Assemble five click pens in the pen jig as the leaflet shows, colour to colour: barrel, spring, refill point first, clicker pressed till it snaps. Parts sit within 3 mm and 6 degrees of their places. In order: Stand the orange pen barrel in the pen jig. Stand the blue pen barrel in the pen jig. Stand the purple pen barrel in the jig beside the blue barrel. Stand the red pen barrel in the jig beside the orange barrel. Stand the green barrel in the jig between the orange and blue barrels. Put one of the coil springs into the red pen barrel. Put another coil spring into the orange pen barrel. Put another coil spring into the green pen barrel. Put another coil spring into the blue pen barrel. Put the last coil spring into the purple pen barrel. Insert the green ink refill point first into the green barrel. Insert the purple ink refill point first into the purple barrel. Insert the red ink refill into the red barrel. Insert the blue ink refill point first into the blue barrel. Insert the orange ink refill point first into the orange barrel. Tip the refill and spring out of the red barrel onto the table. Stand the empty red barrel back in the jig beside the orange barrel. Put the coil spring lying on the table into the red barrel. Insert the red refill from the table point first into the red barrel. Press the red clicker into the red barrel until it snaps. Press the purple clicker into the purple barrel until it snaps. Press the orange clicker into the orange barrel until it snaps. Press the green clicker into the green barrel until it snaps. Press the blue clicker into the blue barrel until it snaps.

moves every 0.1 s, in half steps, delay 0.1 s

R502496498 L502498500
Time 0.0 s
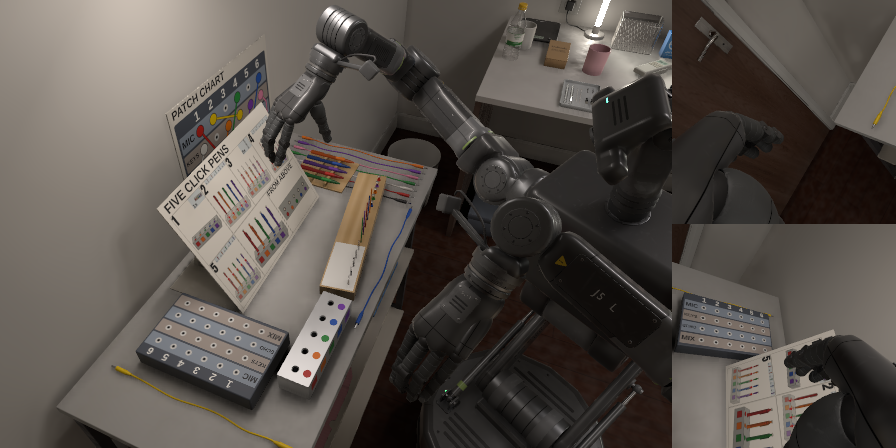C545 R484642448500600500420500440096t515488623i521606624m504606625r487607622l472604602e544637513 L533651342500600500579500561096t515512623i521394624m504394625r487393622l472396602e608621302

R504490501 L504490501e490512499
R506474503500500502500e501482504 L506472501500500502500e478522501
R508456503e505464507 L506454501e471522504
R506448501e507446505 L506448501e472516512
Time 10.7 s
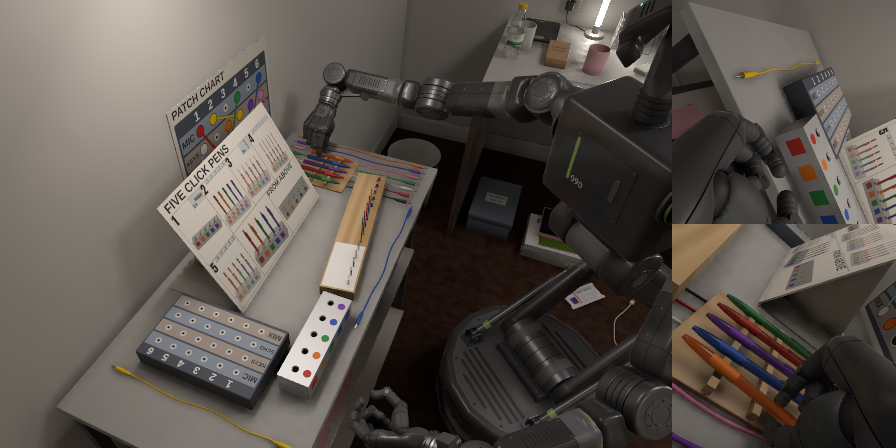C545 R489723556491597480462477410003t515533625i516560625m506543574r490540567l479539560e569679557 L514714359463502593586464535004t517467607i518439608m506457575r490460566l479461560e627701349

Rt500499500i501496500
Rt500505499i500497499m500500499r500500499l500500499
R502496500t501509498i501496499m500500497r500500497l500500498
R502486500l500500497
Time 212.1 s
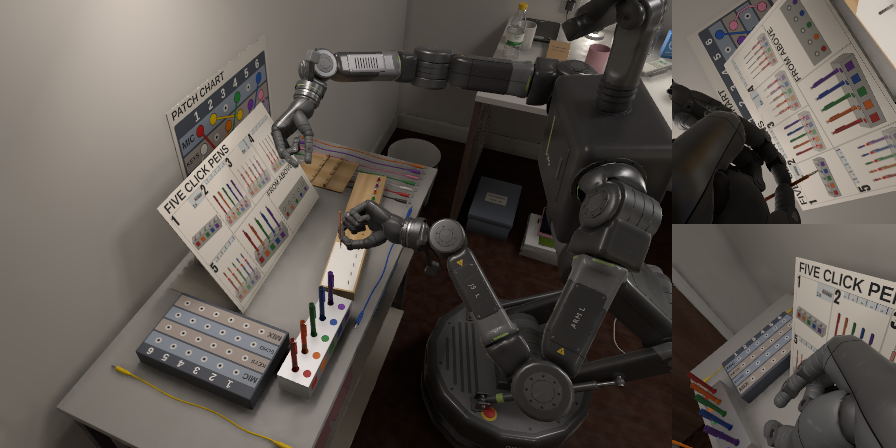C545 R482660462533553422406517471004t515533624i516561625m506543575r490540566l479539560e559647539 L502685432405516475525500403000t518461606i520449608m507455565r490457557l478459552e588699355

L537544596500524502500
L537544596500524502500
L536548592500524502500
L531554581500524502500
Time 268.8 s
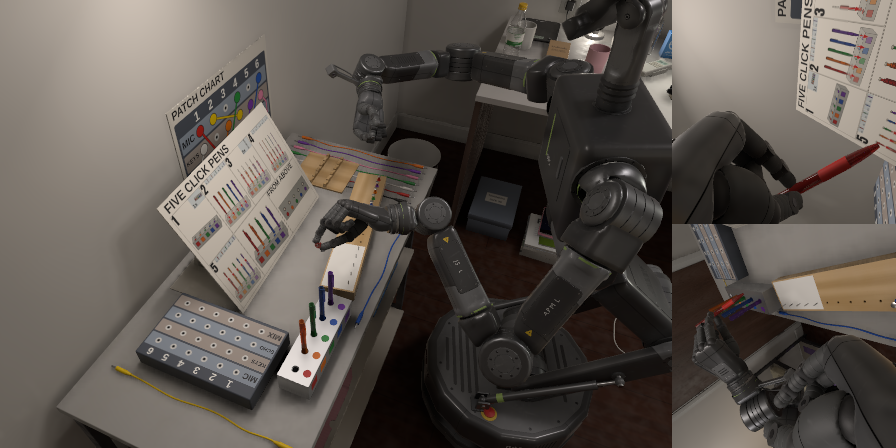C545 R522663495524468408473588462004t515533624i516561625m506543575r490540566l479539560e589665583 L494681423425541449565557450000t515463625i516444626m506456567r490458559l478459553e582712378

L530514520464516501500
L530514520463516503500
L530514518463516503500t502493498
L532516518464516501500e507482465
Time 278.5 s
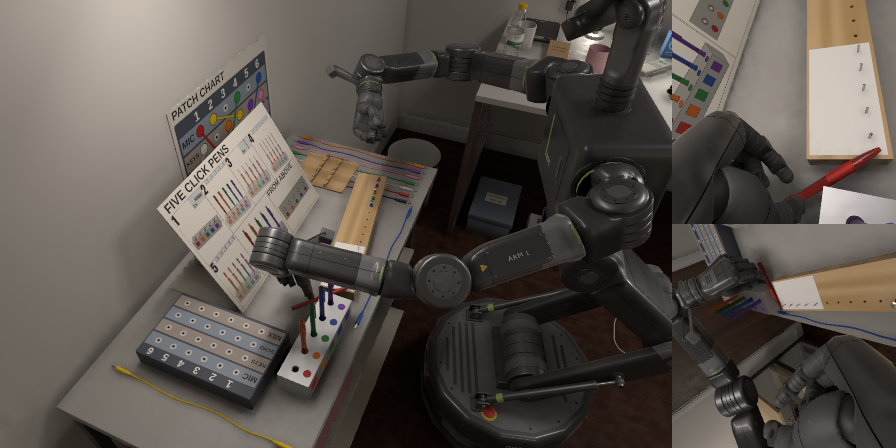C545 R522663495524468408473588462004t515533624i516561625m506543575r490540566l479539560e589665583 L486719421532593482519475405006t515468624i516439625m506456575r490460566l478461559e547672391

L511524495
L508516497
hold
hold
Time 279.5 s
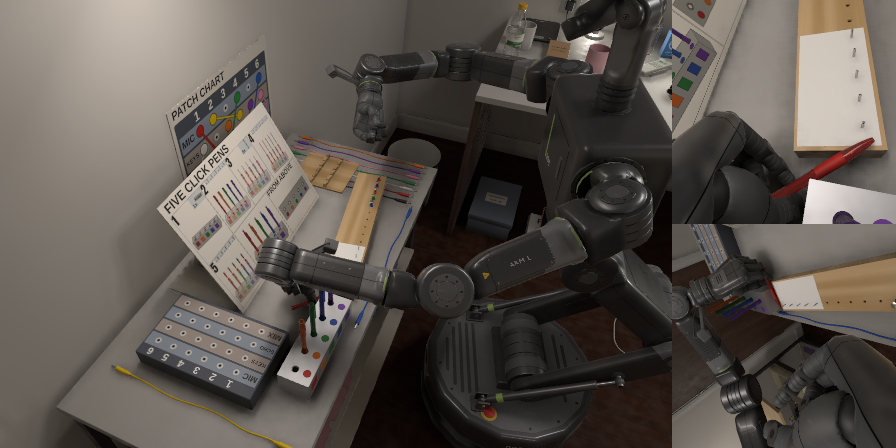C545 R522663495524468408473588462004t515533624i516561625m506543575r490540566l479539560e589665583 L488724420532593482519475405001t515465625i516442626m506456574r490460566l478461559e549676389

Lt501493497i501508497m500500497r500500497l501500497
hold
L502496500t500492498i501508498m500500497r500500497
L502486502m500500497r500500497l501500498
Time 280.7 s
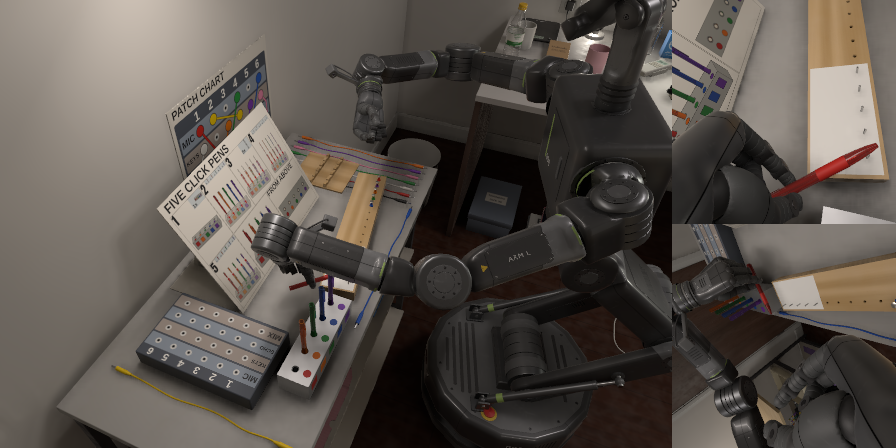C545 R522663495524468408473588462004t515533624i516561625m506543575r490540566l479539560e589665583 L487711426532593482519475405000t515464624i516443626m507456566r490459559l478460553e546670391

L502468518
L501482510
hold
hold
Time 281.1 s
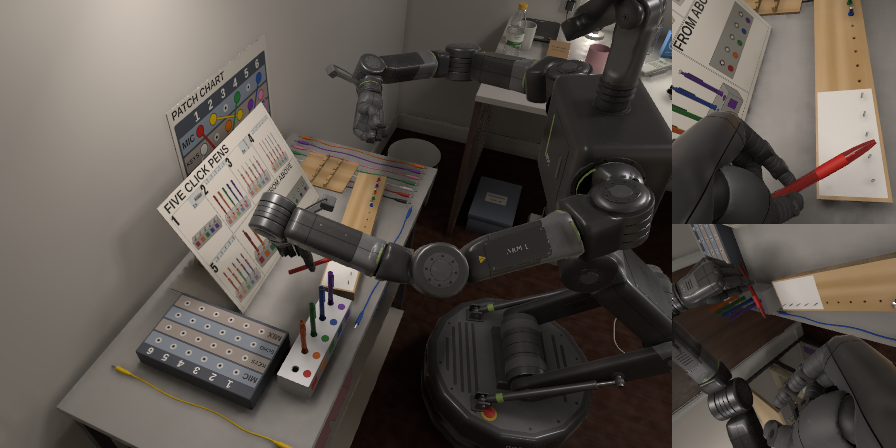C545 R522663495524468408473588462004t515533624i516561625m506543575r490540566l479539560e589665583 L486705430532593482519475405000t515464625i516443626m507456564r490459558l478459552e545667393

hold
L505500509503494505500
L505502519507488507500
L508504529509480511500
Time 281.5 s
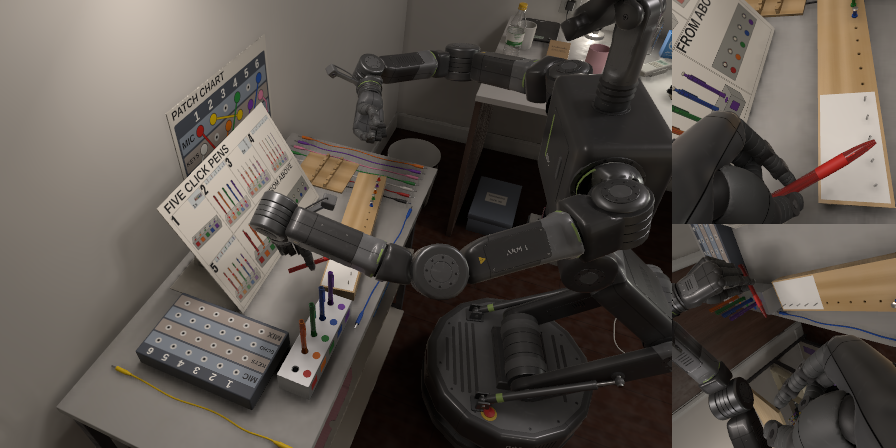C545 R522663495524468408473588462004t515533624i516561625m506543575r490540566l479539560e589665583 L487705431531594484522477405000t515464625i516443626m507456564r490459558l478459552e545668393

L507504539510474514500
L508506545514468516500
L509506550516466516500
L511508550516466518500
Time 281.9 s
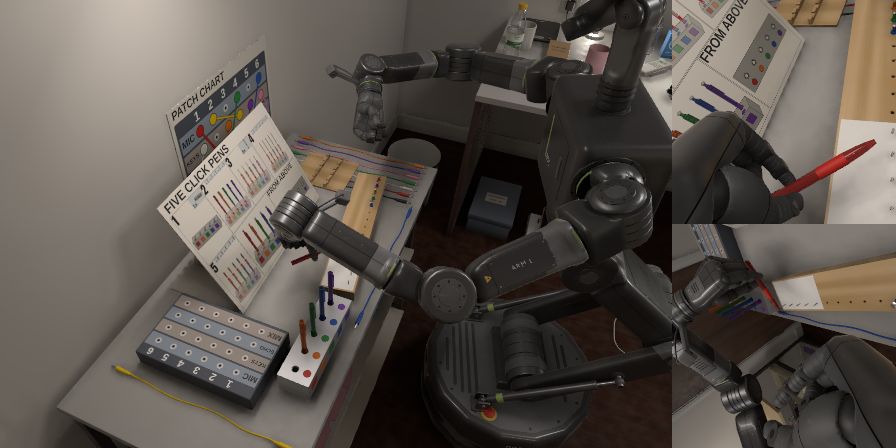C545 R522663495524468408473588462004t515533624i516561625m506543575r490540566l479539560e589665583 L487707440524597497541487410000t515464625i516443626m507456564r490459558l478459552e549676387

L511508554516466518500
L509508552514466518500
L509506554514466516500
L511508554516464518500
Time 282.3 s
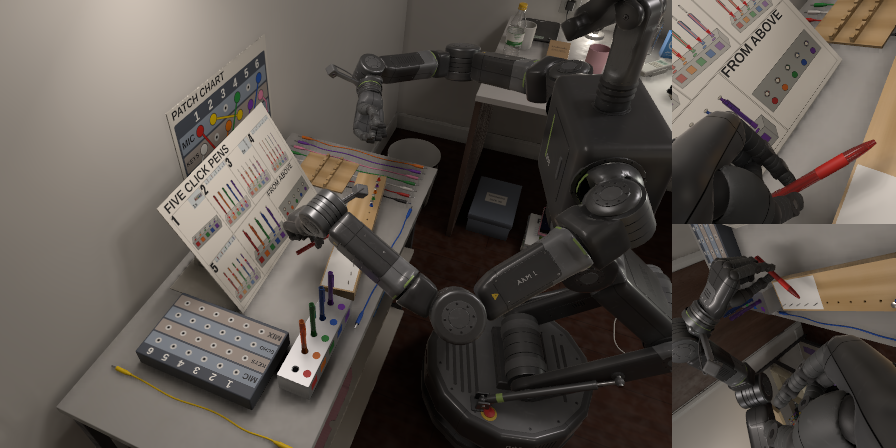C545 R522663495524468408473588462004t515533624i516561625m506543575r490540566l479539560e589665583 L488709451511599510562501421000t515464625i516443626m507456564r490459558l478459552e555686383

L511508554516466518500
L513510554516466518500
L511508554516466518500
L511510554514466518500
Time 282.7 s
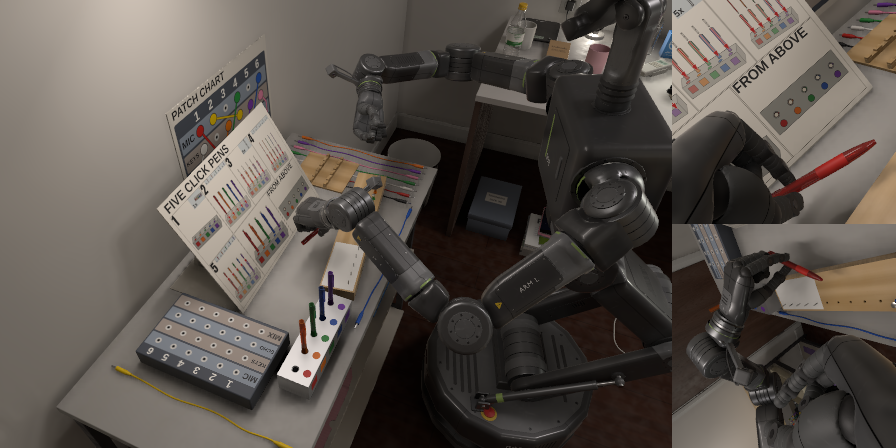C545 R522663495524468408473588462004t515533624i516561625m506543575r490540566l479539560e589665583 L490711462496598521577517439000t515464625i516443626m507456564r490459558l478459552e560694383

L511508554514466518500
L511508554514466518500
L509512550514468516500
L507526535517476508500
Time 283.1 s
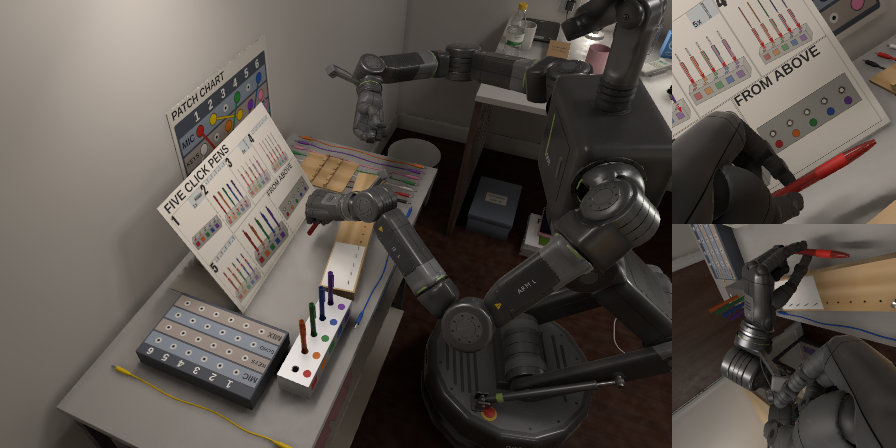C545 R522663495524468408473588462004t515533624i516561625m506543575r490540566l479539560e589665583 L491713473478594528586532461000t515464625i516443626m507456564r490459558l478459552e565704390

L505542519520484503500e536534515
L500538500523492495500e531524496
L497524490527498492500e522514487
L496508485532500488500
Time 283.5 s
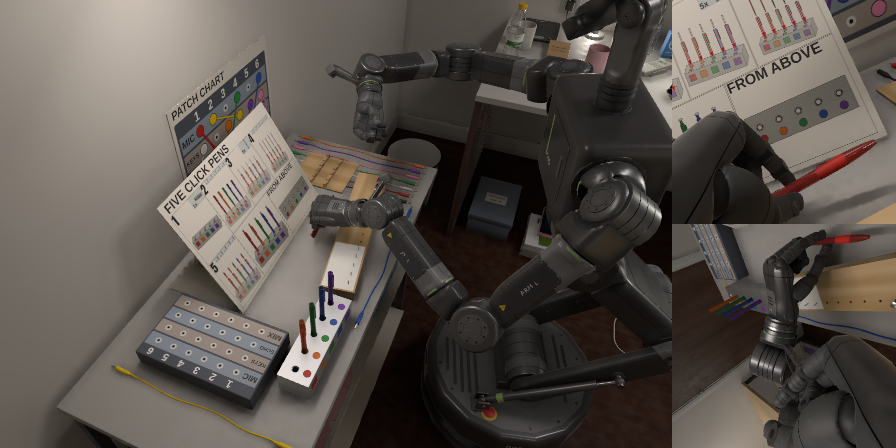C545 R522662495524468408473588462004t515533624i516561625m506543575r490540566l479539560e589665583 L491719477475589538590536474000t515464625i516443626m507456564r490459558l478459552e572711395

L496498485536500487500
L496492485538500485500
L496490483538500485500
L496492483538500485500
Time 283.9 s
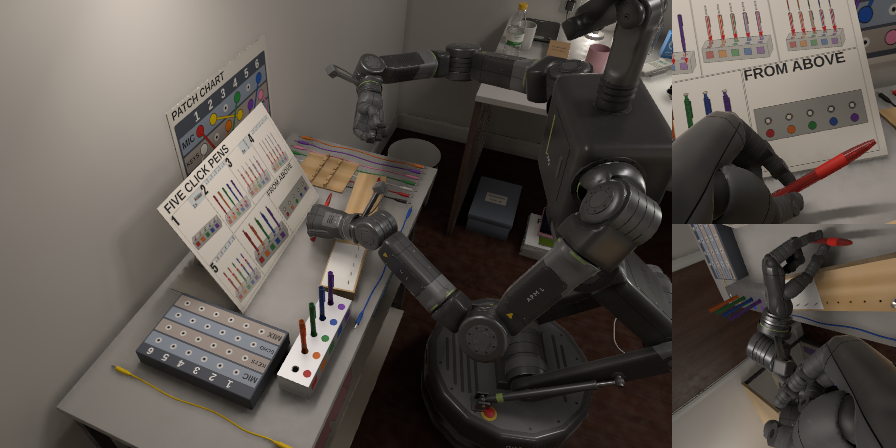C545 R522663495524468408473588462004t515533624i516561625m506543575r490540566l479539560e589665583 L490719476483579559593533483000t515464625i516443626m507456564r490459558l478459552e575712391

L494492483538500485500t500493498r500499499
L495492481538500485500
L495492481536500485500
L496492483534500487500
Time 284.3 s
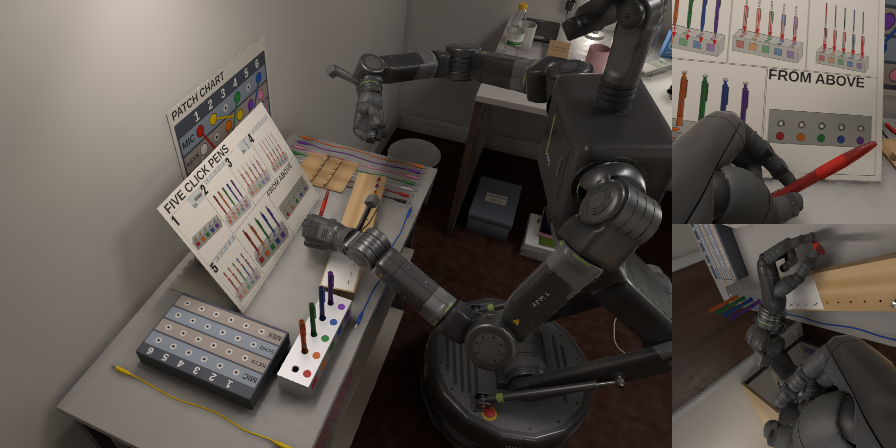C545 R522663495524468408473588462004t515533624i516561625m506543575r490540566l479539560e589665583 L489717473491562578596526490000t515464625i516443626m507456564r490458557l478459552e578713387

L496492485528500488500
L497494490521500491500
L499496494515500496500
hold
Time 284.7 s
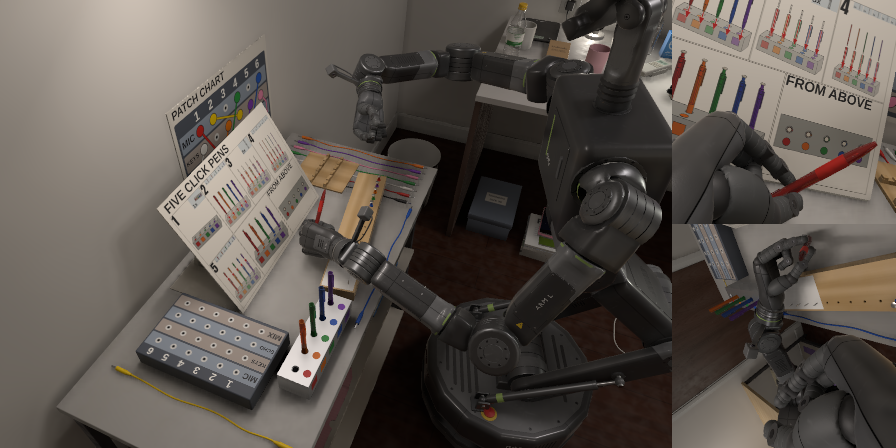C545 R522663495524468408473588462004t515533624i516561625m506543575r490540566l479539560e589665583 L488716471495548588598520495000t515464625i516443626m507456564r490458557l478459552e579713384

hold
L502498498500500498500
hold
L500496500500500500500
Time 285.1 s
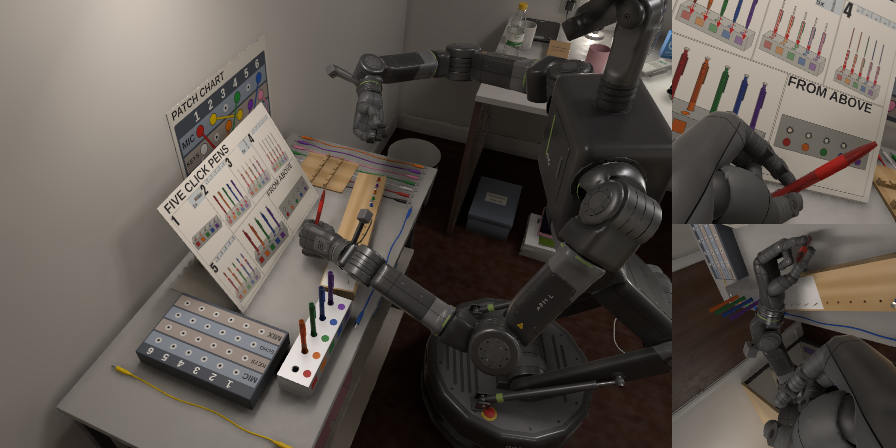C545 R522663495524468408473588462004t515533624i516561625m506543575r490540566l479539560e589665583 L489716471496546588598519495000t515464625i516443626m507456564r490458557l478459552e579713384

Rt500498500i499503501 L500496500
Rt500489502i500514503m499501511
Rt500474502i500528502m498513533
Rt500463499i504534499m499543546
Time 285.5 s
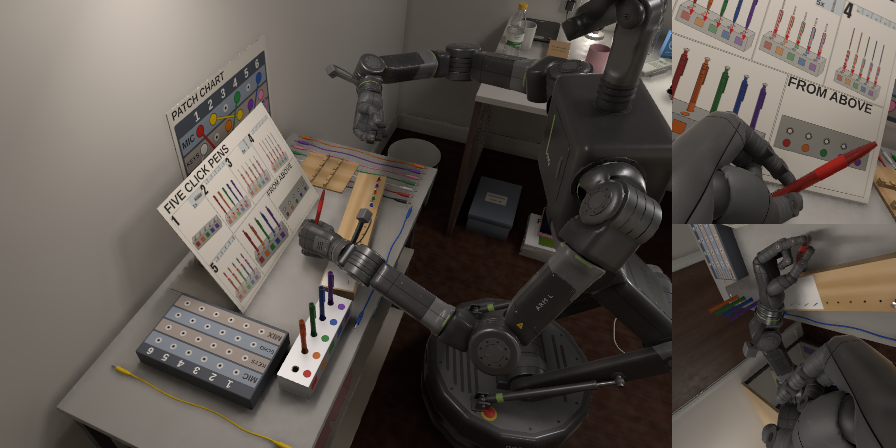C545 R522663495524468408473588462016t515526626i515570628m506543582r490540566l479539560e589665583 L488716471495547588598519495000t515464625i516443626m507456564r490458557l478459552e579713384

Rt500467496i507529496m500554536
Ri506518496m502547515
Rt500491498i504508498m502525502
hold
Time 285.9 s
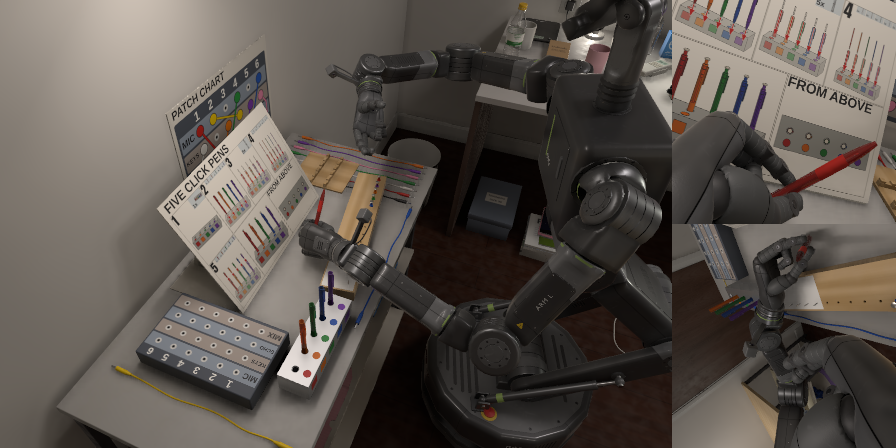C545 R522663495524468408473588462096t515489623i522605624m506600626r490540566l479539560e589665583 L488716471495547588598519495000t515464625i516443626m507456564r490458557l478459552e579713384

Ri501500500
Rm500501500
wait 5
R499498496505498505500t500508502i500493502m500498500 L501478496506500497500
R493498493511496512500t500514502i500488502m500492500 L501460494515500494500
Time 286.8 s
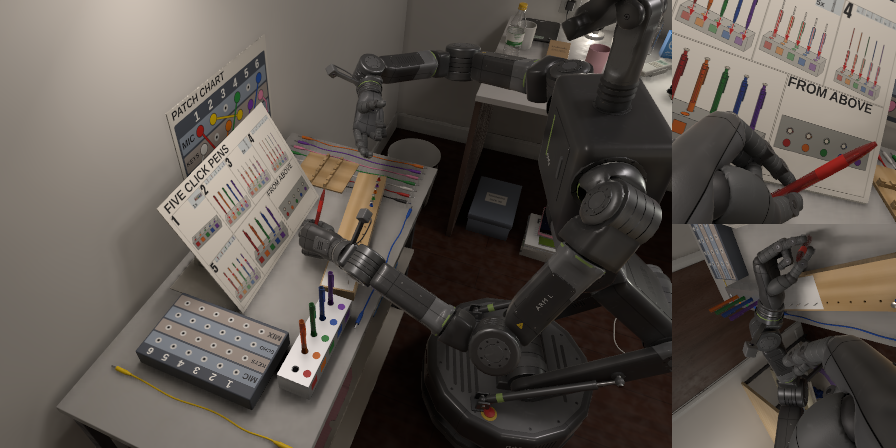C545 R522663495524468408473588462096t515487623i523606624m507606625r490540566l479539560e589665583 L488716471495547588598519495000t515464625i516443626m507456564r490458557l478459552e579713384

R486496488516492516500t500516501i500485501m500489500 L499452492521498493500
R482496485519488521500t500511500m500489500 L499460492523494491500
R478496483523486523500t500509500i500491500m500488500 L501472494527490492500
R478496483526486528500t500512500i500490500m500488500 L505482497531484492500
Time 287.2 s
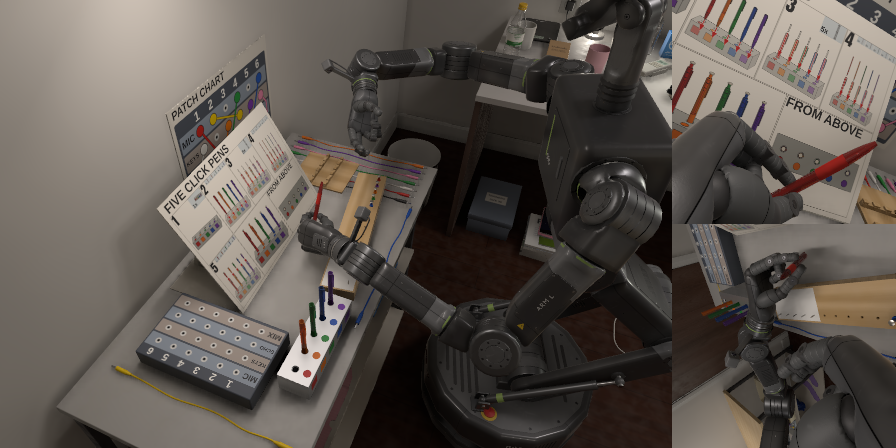C545 R519663493531480407466589469073t515504625i523590626m507595625r490540566l479539560e584662580 L488708470496536593599515499000t515464625i516443626m507456564r490458557l478459552e579713384

R478494483526488528500t500513500i500490500m500488500 L506490499536482491500
R478494483526488528500t500510500i500490500m500488500 L506490499536482491500
R478496481526486528500t500509500i500489500m500488500 L504492499531484492500
R478496481528486528500t500509500i500487500m500488500 L504492499525484493500
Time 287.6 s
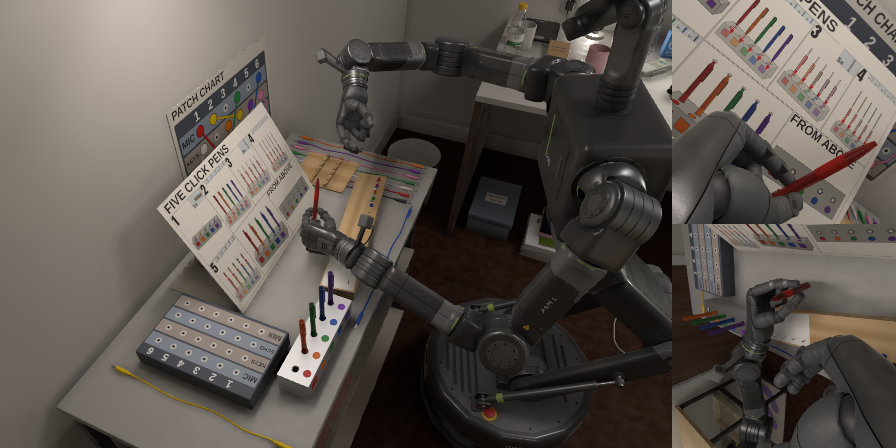C545 R515663490542503409452585481046t515518625i523578626m506580626r490540566l479539560e577656574 L488704470487514598599507512000t515464625i516443626m507456564r490458557l478459552e586718389

R479496479528486528500t500510500i500493500m500488500 L502492498519488495500
R478494481526486528500t500504500i500493500m500494500 L502494498515492496500
R479494479526486528500t500505500m500495500
R479496479526486528500t501504499i500495499m500498499l500500499 L502498500t502493498
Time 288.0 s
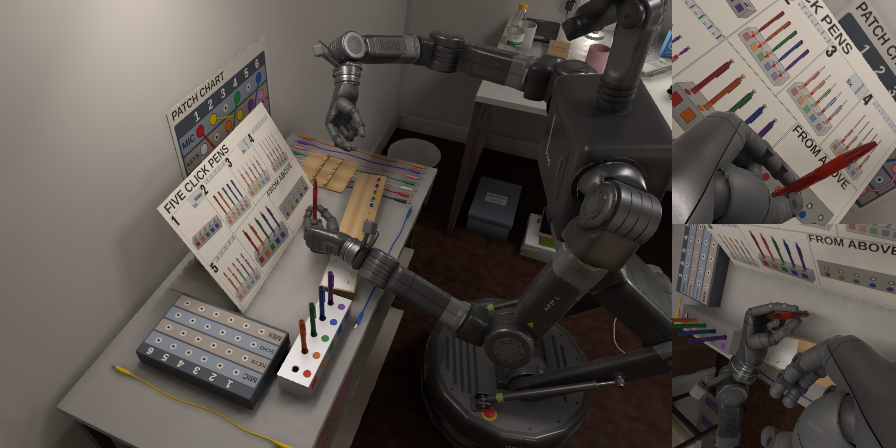C545 R511664487547525415439579490024t515527625i523567626m506566626r490540566l479539560e571649567 L488703470479502598598501521000t515464625i516443626m507456564r490458557l478459552e591722395

R481496479526486528500t500502499i500499499l500501500e482462467
R480496481526488528500
R481496479526488528500
R481496479526486528500
